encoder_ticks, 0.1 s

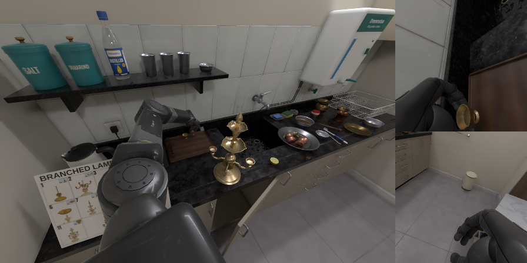R joints 87 123 -99 63 138 -69 -50, 97 -731 222, 9 32 -94, 96 -27 0, 19, tips 15 30 124, 23 64 125, 7 64 125, -10 40 66, -22 39 59. L joints 77 72 -116 52 77 -22 18, 428 745 64, -12 32 -94, -93 -36 0, 35, tips 15 -21 124, 23 -71 125, 6 -71 125, -10 -41 58, -21 -40 52. Torso joints 381. Base. Head 57 38. Camera 36 73 666, 43 66 -62, 84 -54 0
3034,3450,922,2765,3621,1266,1479,19,15,30,124,23,64,125,7,64,125,-10,40,66,-22,39,59,2927,2867,723,2640,2919,1797,2255,35,15,-21,124,23,-71,125,6,-71,125,-10,-41,58,-21,-40,52,381,0,0,2048,2699,2480

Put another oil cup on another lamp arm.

3034,3450,922,2765,3621,1265,1479,19,15,30,124,23,63,125,6,64,125,-10,40,65,-22,39,59,2980,2943,734,2788,2842,1782,2222,20,16,-30,123,23,-66,124,6,-67,124,-10,-42,56,-21,-40,52,381,0,0,2048,2699,2480
